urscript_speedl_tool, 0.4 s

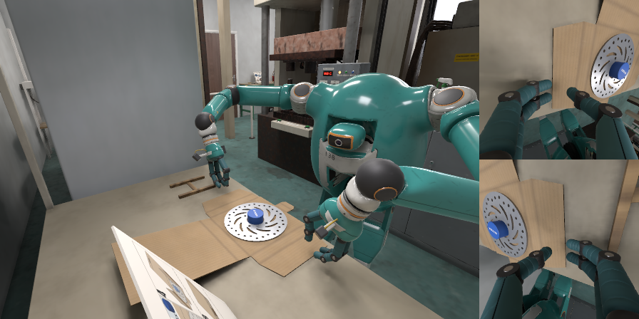R -73 400 778, 26 89 -36, -52 45 73, 22, tips 0 -20 145, 12 19 146, -12 19 146. L 166 397 444, -27 89 36, -52 -45 73, 22, tips 0 20 145, 12 -19 147, -12 -19 147. Base. Camera 447, -1 37 93, 100 3 0

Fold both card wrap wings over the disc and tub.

speedl(in_tool([-0.003, -0.002, 0.015, 0.00, 0.00, 0.00]), a=5) # right
rq_move(210) # right
set_thumb([0.000, 0.000, 0.000]) # right
set_index([0.000, 0.000, 0.000]) # right
set_middle([0.000, 0.000, 0.000]) # right
speedl(in_tool([-0.006, -0.001, 0.016, 0.00, -0.01, 0.01]), a=5) # left
rq_move(209) # left
set_thumb([0.000, 0.000, 0.000]) # left
set_index([0.000, 0.000, 0.000]) # left
set_middle([0.000, 0.000, 0.000]) # left
set_base([0.000, 0.000, 0.000])
